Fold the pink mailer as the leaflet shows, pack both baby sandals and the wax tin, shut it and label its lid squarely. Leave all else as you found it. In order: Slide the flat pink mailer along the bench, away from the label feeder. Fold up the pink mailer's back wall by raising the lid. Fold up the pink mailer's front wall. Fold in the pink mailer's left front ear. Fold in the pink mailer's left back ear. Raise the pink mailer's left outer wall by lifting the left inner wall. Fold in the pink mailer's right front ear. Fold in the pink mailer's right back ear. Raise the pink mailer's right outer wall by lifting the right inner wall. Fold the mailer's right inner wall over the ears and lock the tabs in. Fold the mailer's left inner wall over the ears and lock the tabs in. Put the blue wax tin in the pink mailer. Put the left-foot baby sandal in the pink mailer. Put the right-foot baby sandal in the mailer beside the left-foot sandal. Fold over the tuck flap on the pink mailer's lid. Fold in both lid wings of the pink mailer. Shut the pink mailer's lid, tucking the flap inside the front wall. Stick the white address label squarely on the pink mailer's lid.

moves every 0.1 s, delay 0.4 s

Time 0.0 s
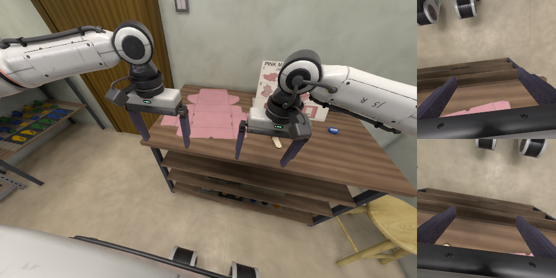C546 R542592315500600500402500520128e605536276 L468584326500600500402500520128e398526301 E512547

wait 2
L501500502501501500500
L501501505502503499500
L502501508504505499500
L503501510506507499500e497498498
L505500513507510498500e499495498
L506499517509512498500e498497498
L506498520511514498500e497497497
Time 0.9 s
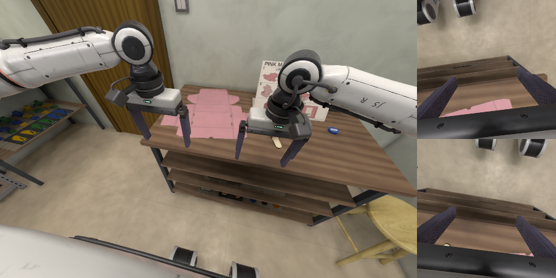C546 R542592315500600500402500520128e605536276 L468584328501600503403500524128e398526301 E512547

L507498522512516498500e498496497
L509496524514518499500e497496497
L510493525516520500500e496495496
L510491527517523501500e497495496
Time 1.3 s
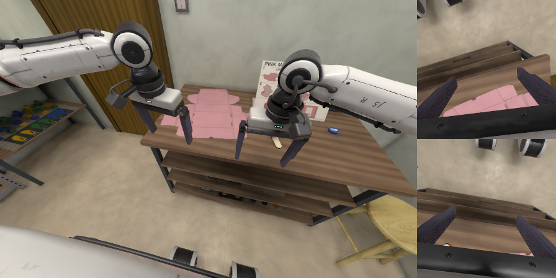C546 R542592315500600500402500520128e605536276 L471584335505599516409498542128e396525300 E512547

L511488528519525503500e495495495
L513485527521527504500e496495495
L516482525523529506500e495496495
L517479524525530508500e494496494
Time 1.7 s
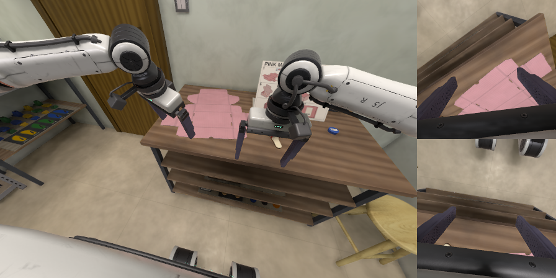C546 R542592315500600500402500520128e605536276 L475581347513593536426485566128e395523298 E512547

L518476520527532510500e494495493
L521473516529533513500e493495493
L523471511531534515500e494495493
L524471505532534517500e494496493
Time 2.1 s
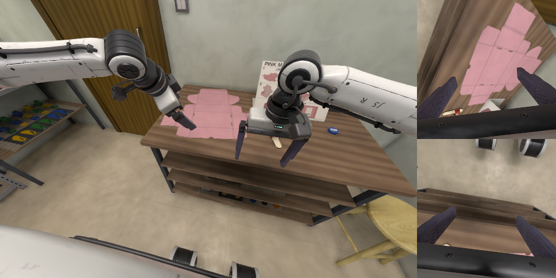C546 R542592315500600500402500520128e605536276 L482573358526578557463453580128e393521296 E512547

L526470498534534518500e492496492
L528470491536535519500e493496492
L529471484539535521500e493497492
L530472475541535521500e494497492
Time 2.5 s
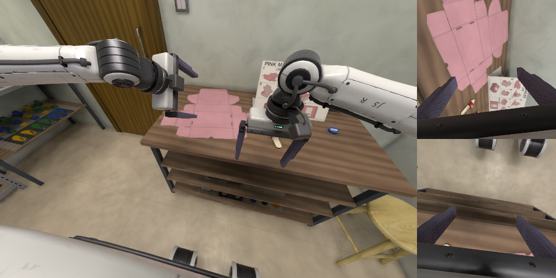C546 R542592315500600500402500520128e605536276 L492561363544556570517418555128e390518293 E512547

L531475466543535521500
L531478457546536521500
L529482448549538520500
L527488439551540519500
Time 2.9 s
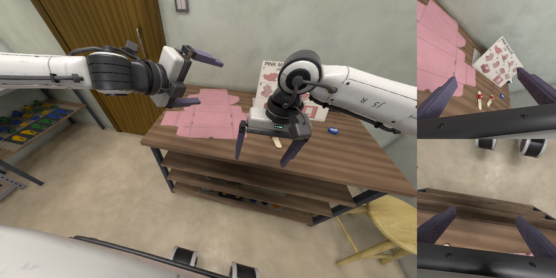C546 R542592315500600500402500520128e605536276 L505548356568533565556419482128e388516289 E512547

L522497431552541518500
L514506429551541516500
L504515434546540514500
L495523442541539513500e502499502
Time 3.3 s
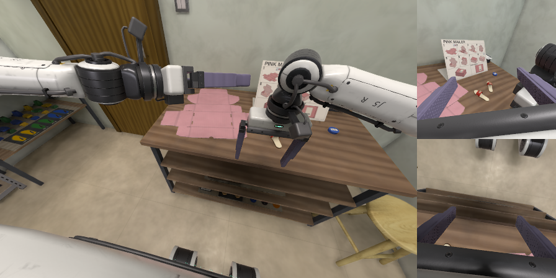C546 R542592315500600500402500520128e605536276 L518540334591519536540481410128e386514286 E512547

L488528451536537513500e504497504
L481531462531535514500e506497506
L475534474527532516500e508498508
L471533487524528517500e507499508
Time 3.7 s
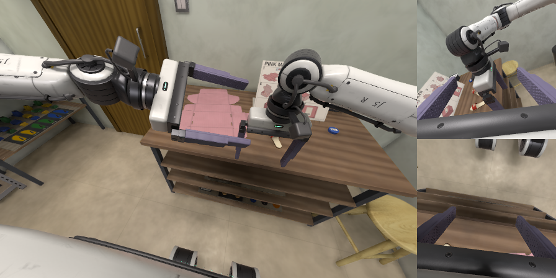C546 R542592315500600500402500520128e605536276 L520546304595530494478551417128e386513286 E512547

L468530497520523517500e509499508
L467526506518520518500e509498508
L467521514516516519500e510499509
L467517519515513519500e510499509
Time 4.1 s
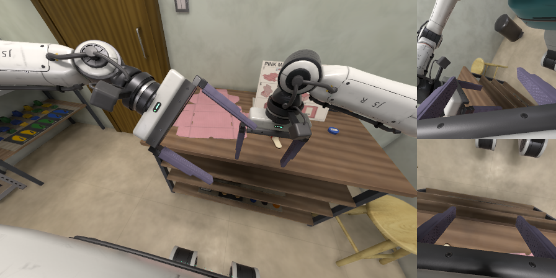C546 R542592315500600500402500520128e605536276 L510561292575559470434567467128e388513289 E512547

L468512523514510518500e509499508
L470508525512507517500e509500508
L472504526511505515500e508501507
L474501525510504514500e507500506
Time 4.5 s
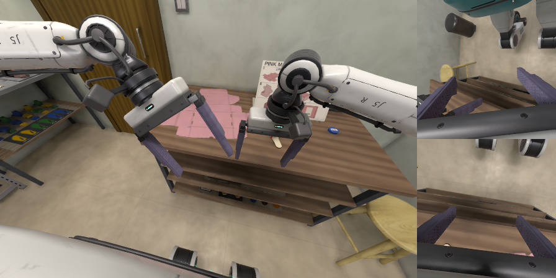C546 R542592315500600500402500520128e605536276 L495570297547584473413549503128e392513292 E512547

L476499524509503513500e507501506
L478497522508501512500e507502506
L481496519507500511500e506501505
L484495516506500509500e505500504
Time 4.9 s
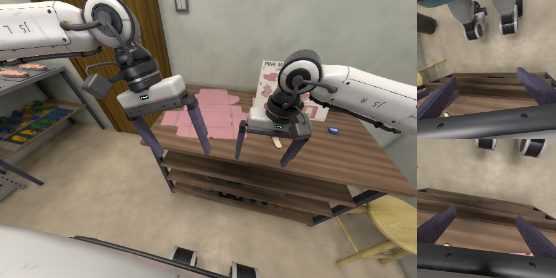C546 R542592315500600500402500520128e605536276 L482572309523596485405525518128e396513295 E512547

L487496513505500507500e504501503
L489497510504500506500e504501503
L492497507503500504500
L496498505502500502500
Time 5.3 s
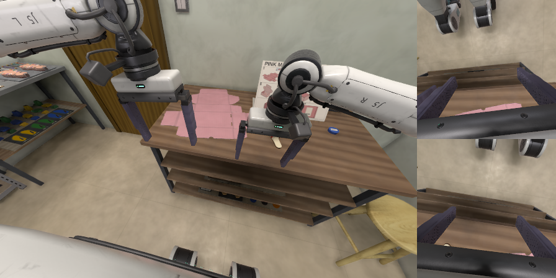C546 R542592315500600500402500520128e605536276 L473571318507600495402508520128e398514298 E512547

L498499502
hold
hold
hold
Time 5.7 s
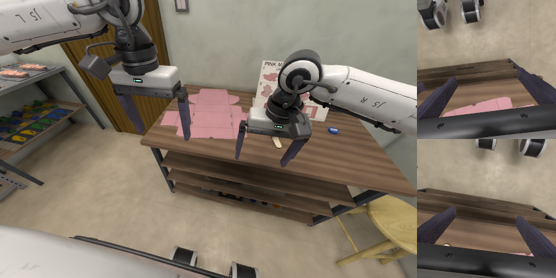C546 R542592315500600500402500520128e605536276 L470569321500600500402500521128e399514298 E512547

E491497
E472492
E454487
E452486
E467490
hold
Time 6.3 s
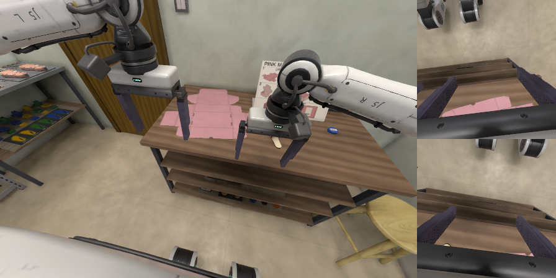C546 R540592315500600500402500518128e604537278 L468569320500600500402500519128e397514296 E511546

hold
hold
hold
hold
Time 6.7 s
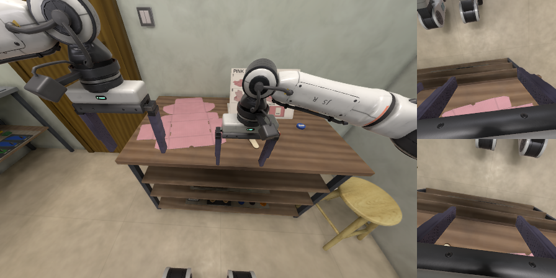C543 R524593320500600500400500500128e594538295 L452570312500600500400500501128e387515276 E501543

hold
B500500501
B500500507
B500500518
B500500530
R499500500 L499500500 B500500540
B500500549
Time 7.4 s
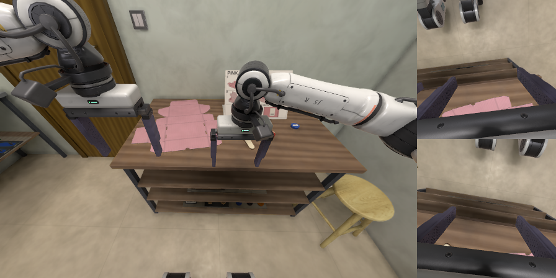C543 R523594320500600500400500499128e593538297 L451571311500600500400500500128e387515274 E500543

R499500500 L499500500 B500500557
B500500564
B500500569
B500500573
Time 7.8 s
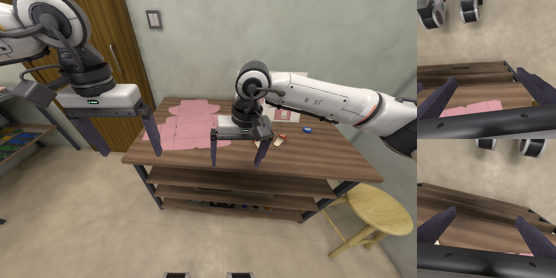C543 R523594320500600500400500499128e591538298 L451571311500600500400500500128e385515272 E500543

B500500576
B500500577
L499500499 B500500575
B500500572
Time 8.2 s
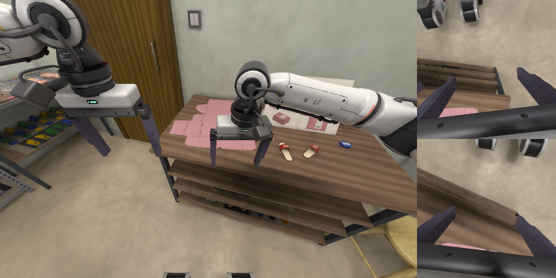C543 R523594320500600500400500499128e591538299 L451571311500600500400500500128e385515271 E500543

B500500568
L501500500 B500500562
B500500555
B500500546
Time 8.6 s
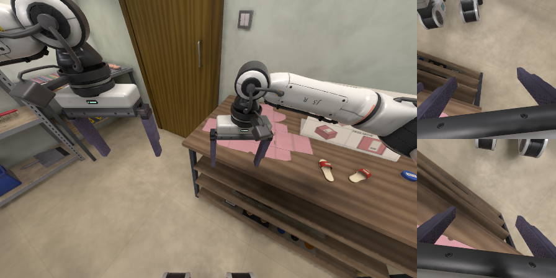C543 R523594320500600500400500499128e591538299 L451571311500600500400500500128e385515270 E500543

B500500537
L501500501 B500500527
R501500500 B500500515
B502500505
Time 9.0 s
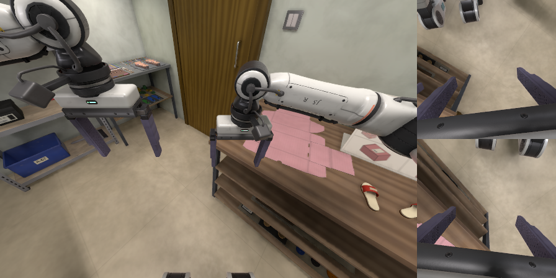C543 R523594320500600500400500499128e592538298 L451571311501600500400501500128e386515272 E500543

R501500500 B511500500
B525500499
B539500500
B549500501
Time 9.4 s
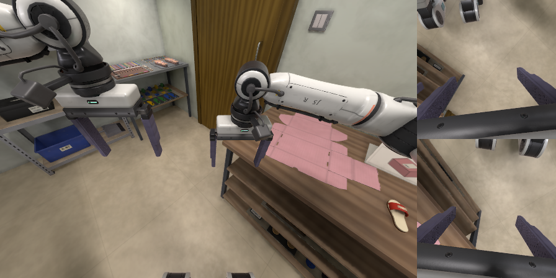C543 R523594320500600500400500499128e593538297 L451571312500600500400500500128e387515274 E500543

B555500500
B556500500
B551500500
B542500500
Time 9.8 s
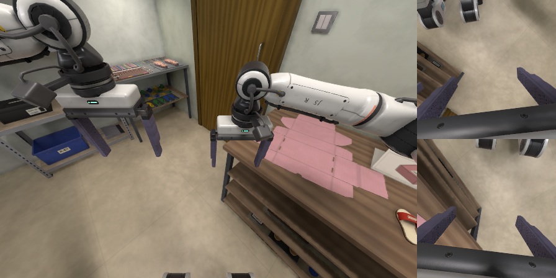C543 R523593320500600500400500499128e593538300 L451571312500600500400500500128e387515277 E500543

B530500500
B515500500
B503500497
B498500488
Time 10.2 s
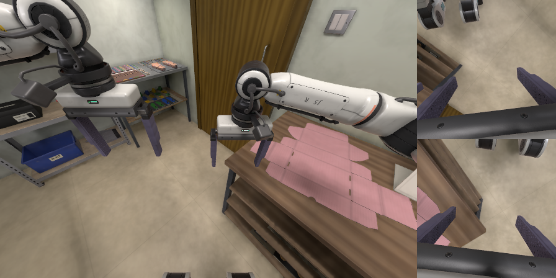C543 R523594320500600500400500499128e593538298 L451571311500600500400500500128e387515276 E500543

B498500475
L501500501 B500500462
R501500500 B501500451
R501500500 L501500501 B501500442
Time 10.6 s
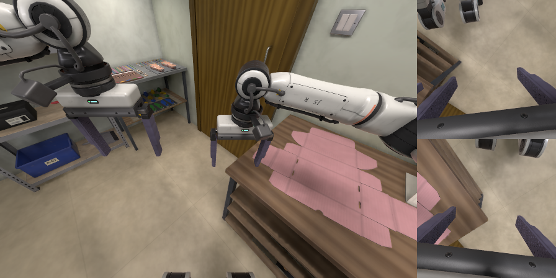C543 R523593320500600500400500499128e594538296 L451571312500600500400500500128e387515275 E500543

R501500500 L501500500 B500500435
R501500500 L501500500 B500500430
B500500427
B500500426
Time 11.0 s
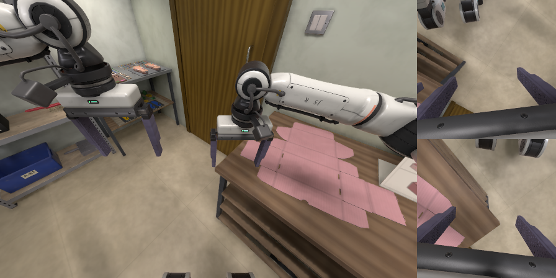C543 R523594320500600500400500499128e596538294 L451571312500600500400500500128e389515277 E500543

B500500428
B500500432
B500500437
B500500445
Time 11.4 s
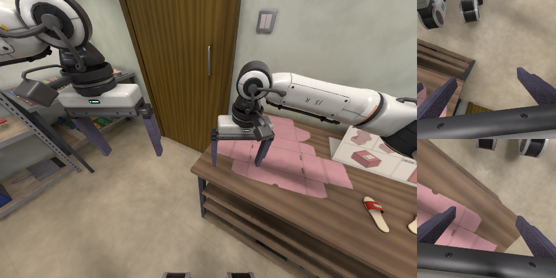C543 R524594320500600500400500499128e596538293 L452571312500600500400500500128e389515278 E500543

B500500455
B500500466
R499500500 L499500500 B500500477
B500500490
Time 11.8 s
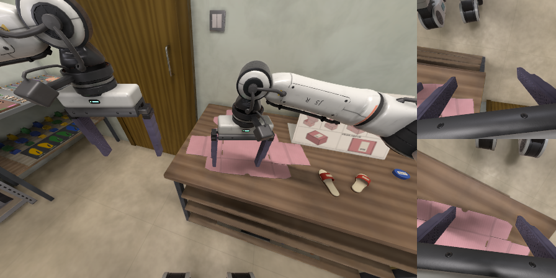C543 R523594320500600500400500499128e595538294 L452571312500600500400500500128e388515277 E500543

R499500500 L499500499
hold
hold
hold
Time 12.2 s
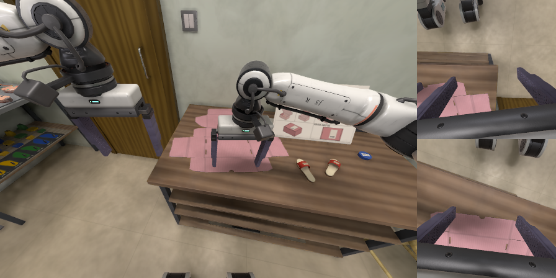C543 R523594320500600500400500499128e594538296 L451571312500600500400500500128e387515275 E500543

R500498500 L500499500
R500493500e500493500 L500493500e500493500
R500485500e500485500 L500485500e500484500
R500481500e500480500 L500481500e500480500
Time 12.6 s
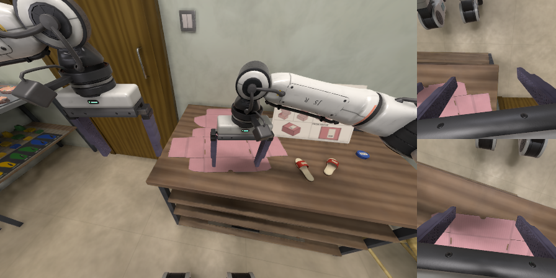C543 R523594320500600500400500499128e593538296 L451571311500600500400500500128e387515274 E500543

R500484500e500483500 L500483500e500483500
R500490500e500490500 L500490500e500490500
hold
hold
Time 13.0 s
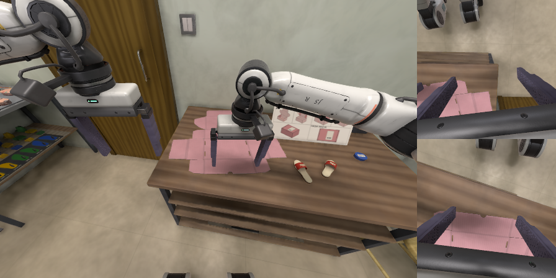C543 R523593320500600500400500499128e593537296 L451570312500600500400500500128e387515274 E500543

hold
hold
R505502507499508501460 L505505508499492499460
R511504515498517503460 L511511517498482497460
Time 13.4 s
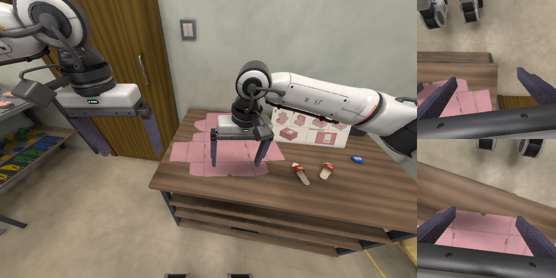C543 R523593320500600500400500499128e593538296 L451570311500600500400500500128e387515274 E500543

R518506523497525504460 L516517526497474496460
R521507528497532505500 L520520532497468495500
R523508531497535506460 L522523536497465494460e518506518
R525508532496536506460 L523524537497464494460
R525508532496536506460 L523523538497463494460
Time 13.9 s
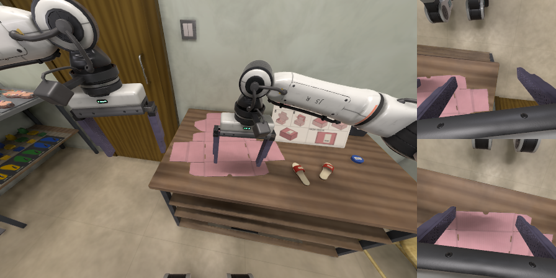C543 R527594325497600498401497517128e597539295 L455574317503600498402503481124e391516279 E500543

R524508533496536505460 L523523538497463494460
R524507534497537505460 L523523538497463494460
R525508534497537506460 L522523539497462494460
R526508534497536506479 L522523539497462494460
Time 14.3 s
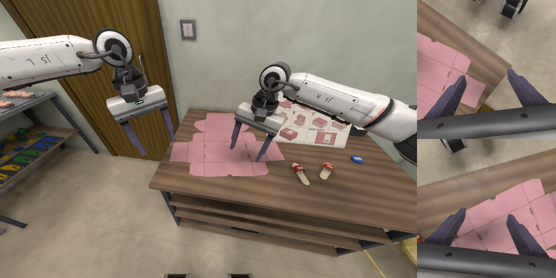C543 R537598339486599496425493566071e602543292 L464584333513599496426507433088e400521287 E500543

R524508534497535505500 L522523539497463494460e525512513
R522507532497534505500 L521522537497465494460e525511511
R521506529497530504500 L519519534498469494460e524512510
R516505522498522503500 L514514526499476496500
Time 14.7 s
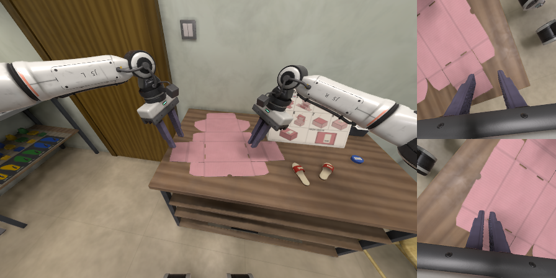C543 R548602354476597500474494596000e604545290 L474594350522597501476506403048e410527294 E500543

R510503514499515502500 L509509517500484497500
R505501506500508501500 L505504509500492498500
hold
hold
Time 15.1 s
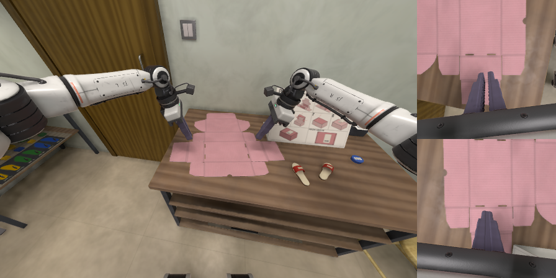C543 R558605367471595507522499597000e602546292 L482604365528596508526501403006e421532299 E500543

R500500500
L500500500
hold
hold
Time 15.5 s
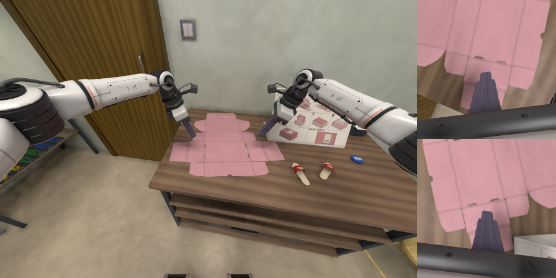C543 R560605370470595510532500595000e602546292 L484605368529595511536499407000e423533299 E500543

R502515501 L500515500
R504530502 L501531500500499500500
R504540502500499500500 L502541500
R504541501 L501541501
R504534501 L501533500
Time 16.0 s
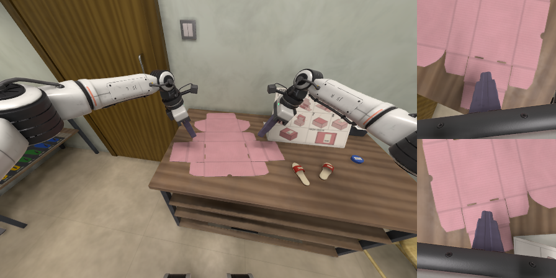C543 R560606370470595510532500595000e602547292 L484606369529595511536500407000e423534300 E500543

R502524501 L501524500
R500519500 L500519500
R500517500 L499517500
R500510500 L500509500
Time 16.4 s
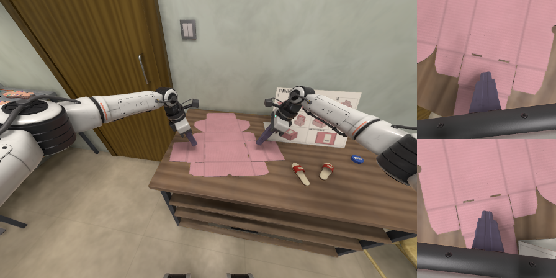C543 R562623371470595510531500595000e599554291 L485623368529595511537499407000e425543300 E500543

L500504500
hold
hold
R499504488499502500500 L499504492500501501500
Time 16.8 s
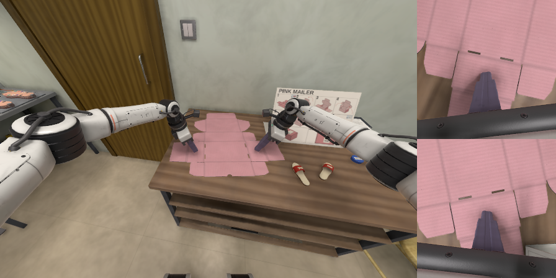C543 R562631371470595510531500595000e598557292 L485631369529595511537500407000e426547300 E500543

R497505476499503500500 L497504485500503501500
R495505468499503500500 L497505479499504500500
R495506466499504500500 L496505477499504500500
R494506466498504500500 L496505476499504500500
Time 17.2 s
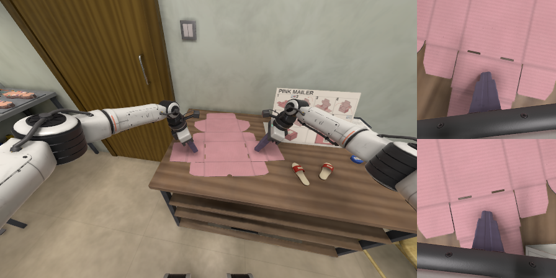C543 R562631370471595511533499595000e601557290 L485631368529595512536501407000e425546300 E500543

R495506465497504500500 L496506476498505500500
R495507465498504500500 L496506476498505500500e487495496
R495507465498504500500 L496506476498504501500
R494507464498504501500 L496507475498504501500
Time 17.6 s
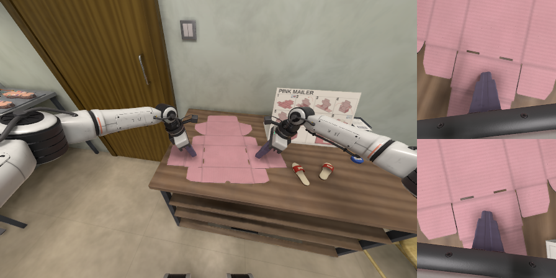C543 R560631357472595514538498592000e613558281 L483631360529595511531502405000e417544298 E500543

R494508464497504501500 L496507475498505500500
R494508464497503500500 L496507475498505500500
R495508464497503500500e512495485 L496508475498505501500
R495509464497504500500e511496485 L496508475498504501500
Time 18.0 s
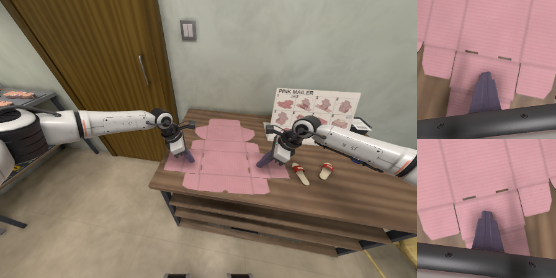C543 R558631343472595516544498590000e621557273 L482631351530595509525502403000e411541296 E500543

R495509464497504500500 L495508475498504500500
R495509467497503500500 L496509478497504500500
R496510471497503500500 L497509482497503501500
R498510481 L498509487
